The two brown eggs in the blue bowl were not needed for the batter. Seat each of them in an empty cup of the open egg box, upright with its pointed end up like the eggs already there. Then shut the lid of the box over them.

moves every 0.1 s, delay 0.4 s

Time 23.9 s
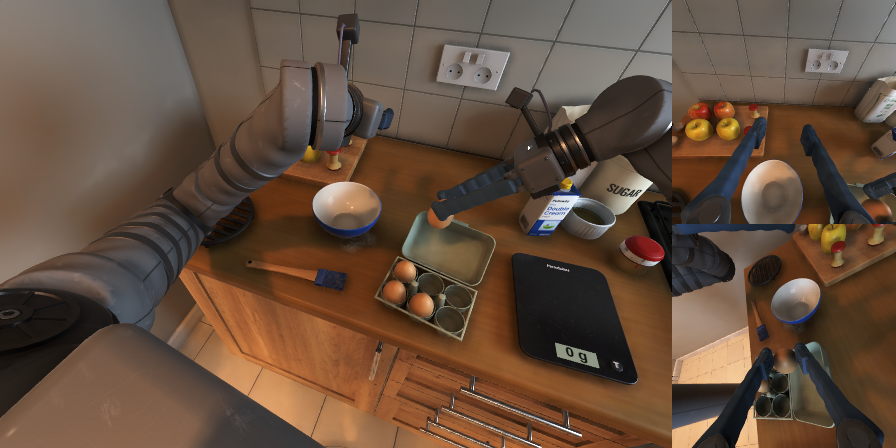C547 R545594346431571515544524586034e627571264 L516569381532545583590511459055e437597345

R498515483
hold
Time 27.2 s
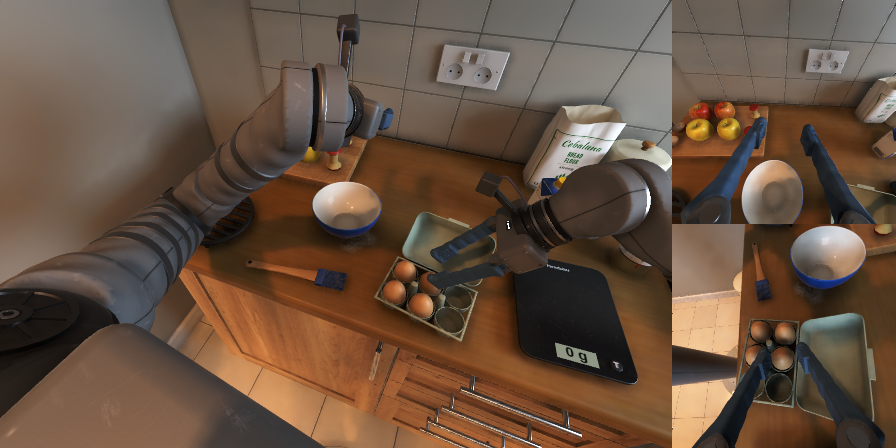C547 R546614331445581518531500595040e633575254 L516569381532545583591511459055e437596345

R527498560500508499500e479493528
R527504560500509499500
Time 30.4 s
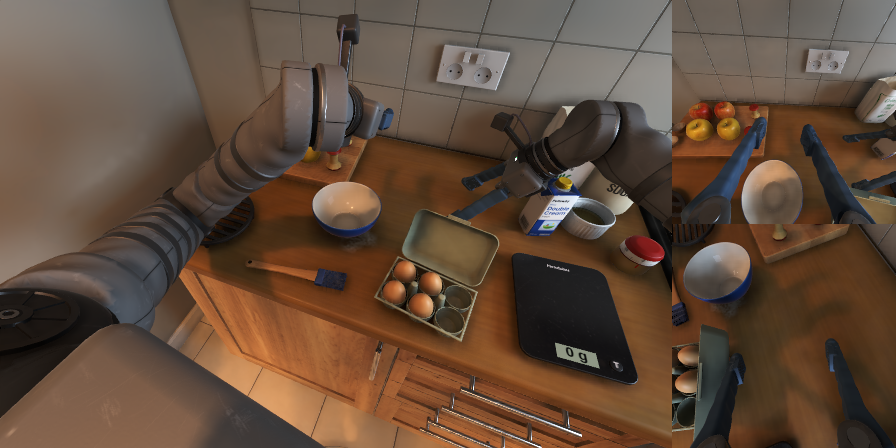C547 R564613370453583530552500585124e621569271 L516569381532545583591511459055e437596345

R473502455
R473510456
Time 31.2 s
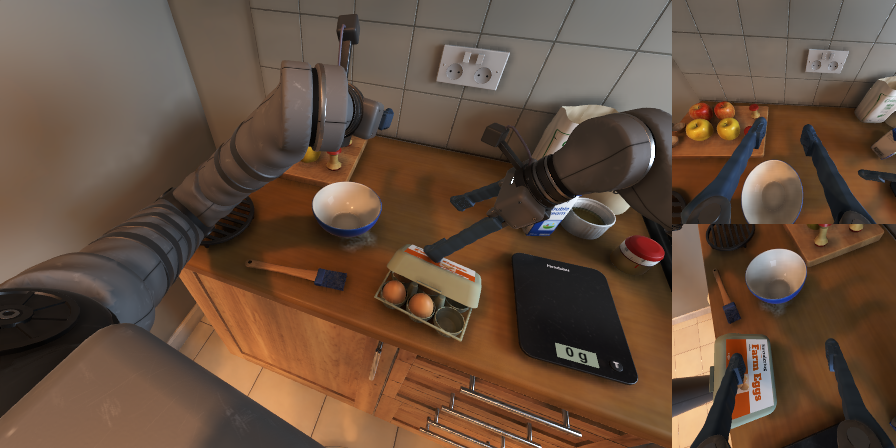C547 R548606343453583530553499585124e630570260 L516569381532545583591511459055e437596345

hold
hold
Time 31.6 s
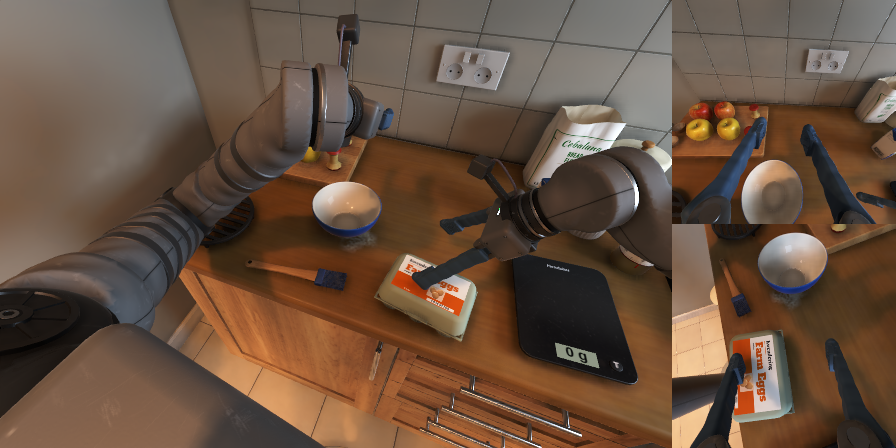C547 R544613336452583530552500585124e631575257 L516569381532545583591511459055e437596345

R500498499
R500492499
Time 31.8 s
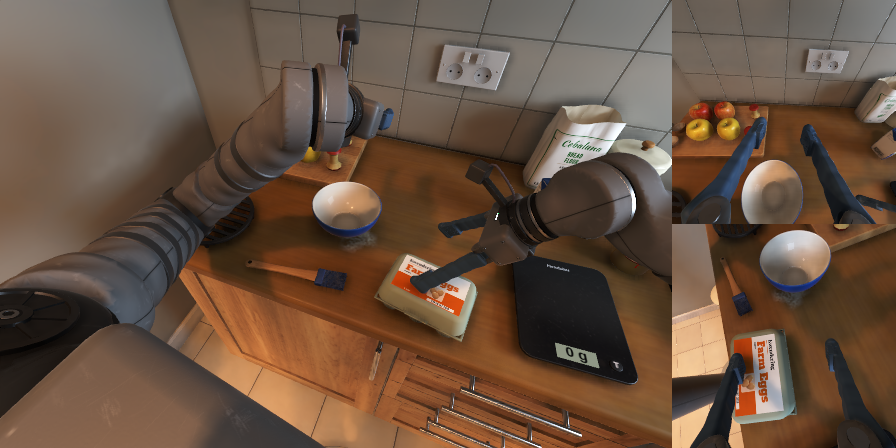C547 R544613335452583530552500585124e631575256 L516569381532545583591511459055e437596345

R503480498
R506468497
R511457494
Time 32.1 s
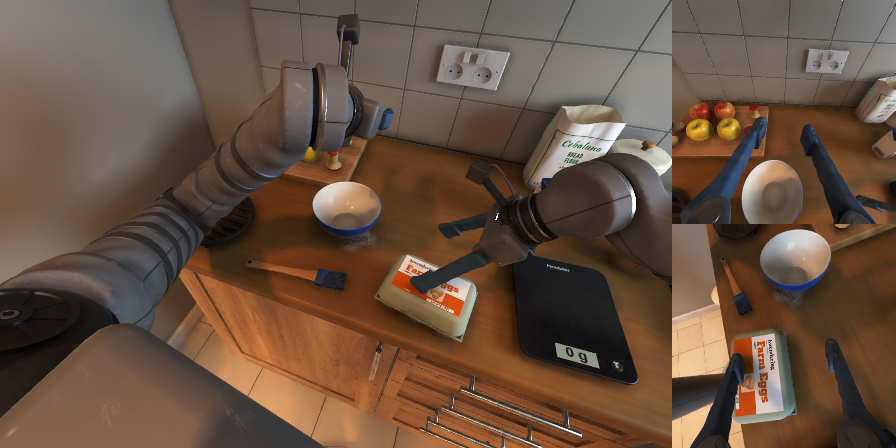C547 R544614335452583529552500585124e631575256 L516569381532545583591511459055e437596345

R515451491
R517450490
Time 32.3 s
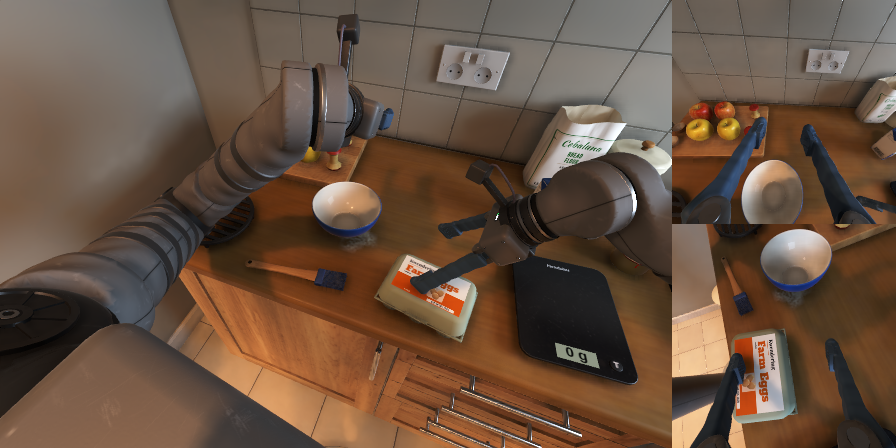C547 R543613335452583529552500585124e631575256 L516569381532545583591511459055e437596345

R516455490
R513466492
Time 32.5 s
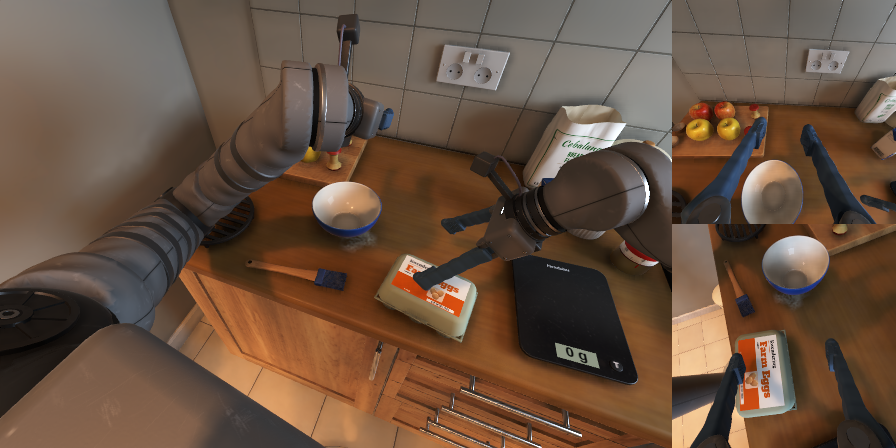C547 R544608334452583529552500585124e632572256 L516569381532545583591511459055e437596345

R509476494
hold
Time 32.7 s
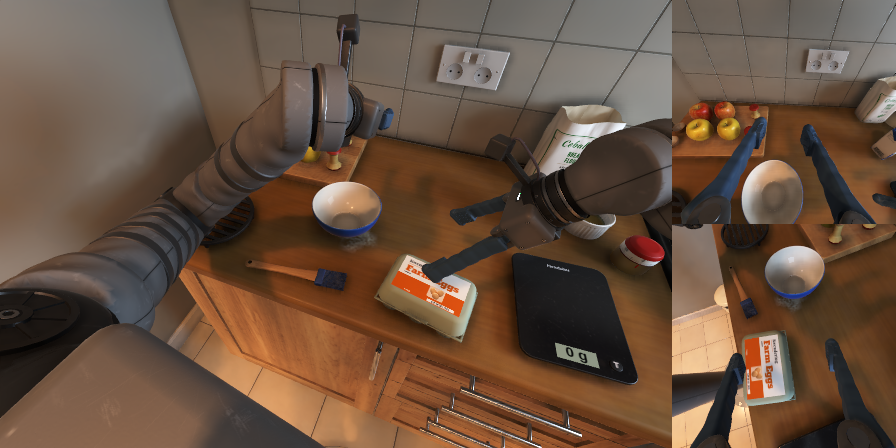C547 R547600333452583530552500585124e634568256 L516569381532545583591511459055e437596345

R502494499
hold
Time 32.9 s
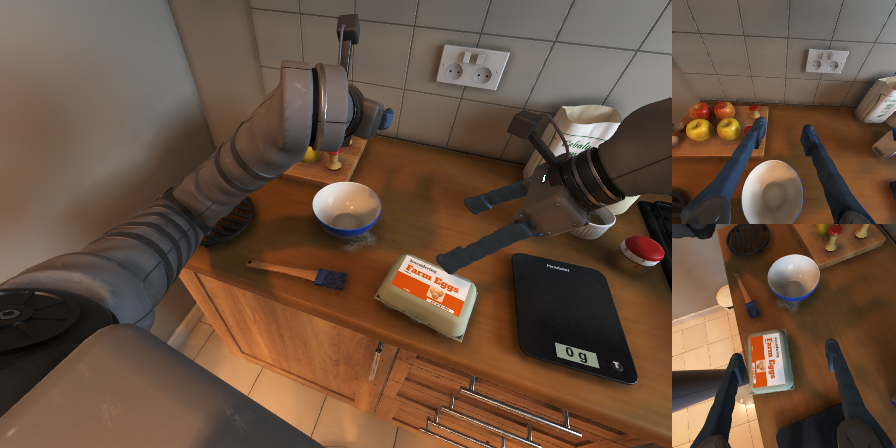C547 R549592331452583530552500585124e635563254 L516569381532545583591511459055e437596345

hold
hold
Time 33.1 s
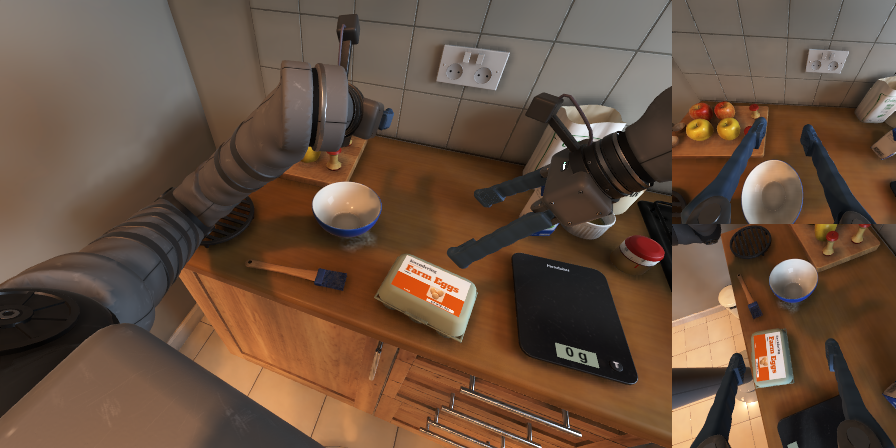C547 R551587330452583529552500585124e636560253 L516569381532545583591511459055e437596345

hold
hold
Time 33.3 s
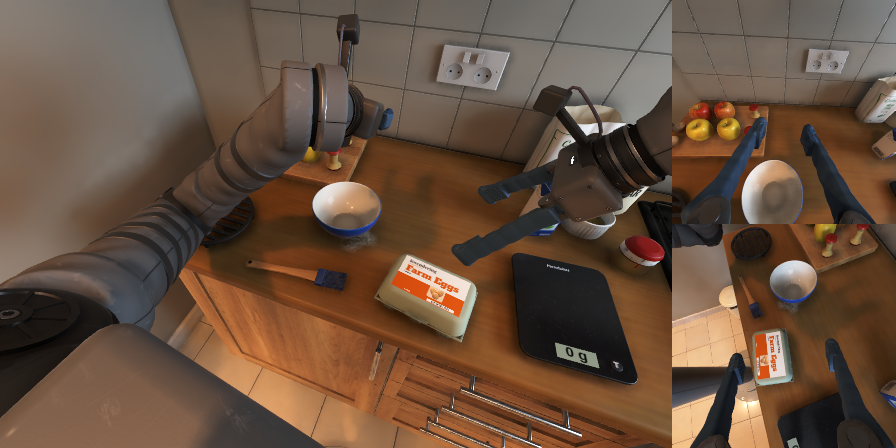C547 R552586330452583529552500585124e636560253 L516569381532545583591511459055e437596345

hold
hold
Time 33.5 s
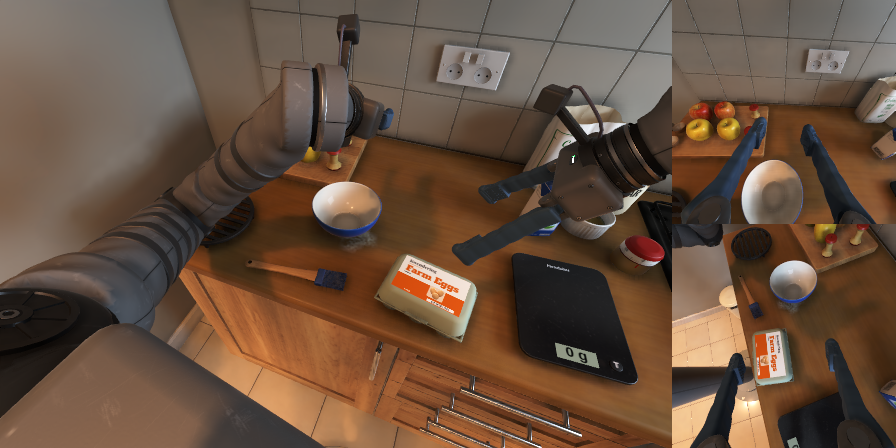C547 R552586330452583529552500585124e636559253 L516569381532545583591511459055e437596345

hold
hold
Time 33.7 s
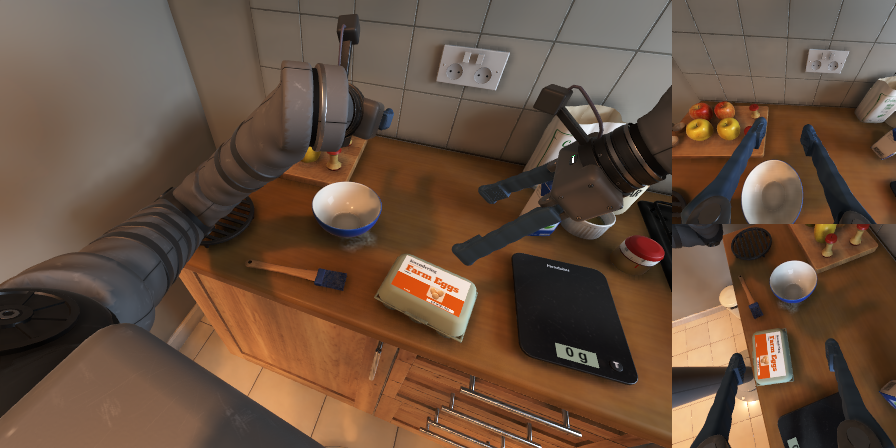C547 R552586330452583529552500585124e636559253 L516569381532545583591511459055e437596345

hold
hold
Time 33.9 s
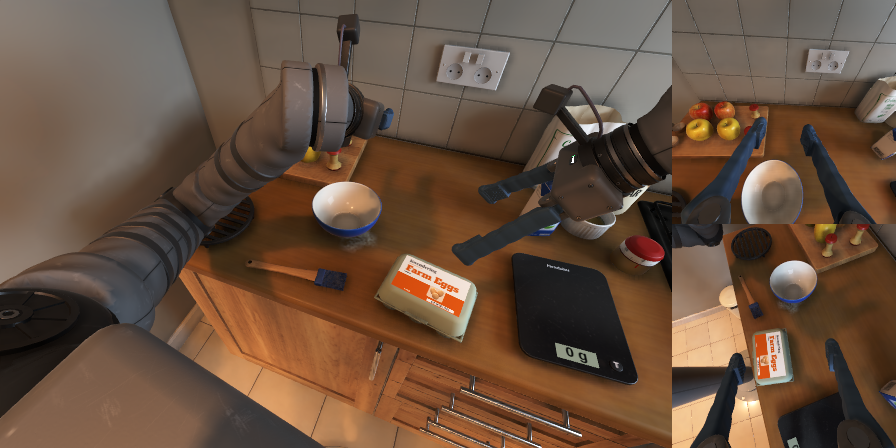C547 R552586330452583529552500585124e636559253 L516569381532545583591511459055e437596345

hold
hold
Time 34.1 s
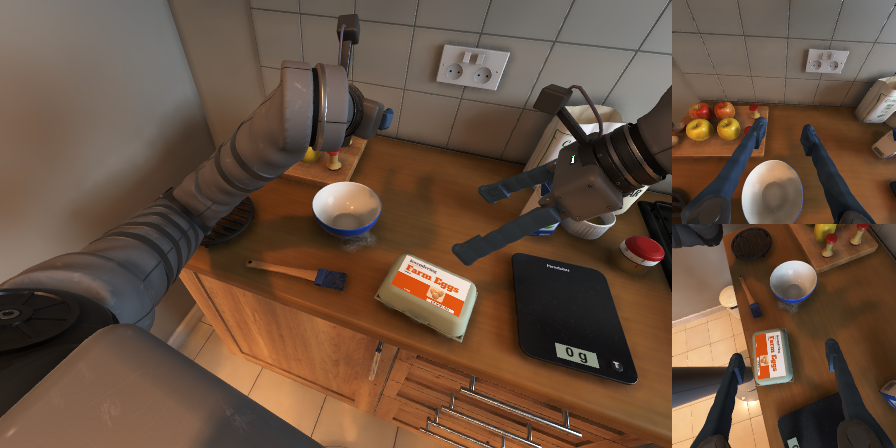C547 R552586330452583529552500585124e636559253 L516569381532545583591511459055e437596345

done
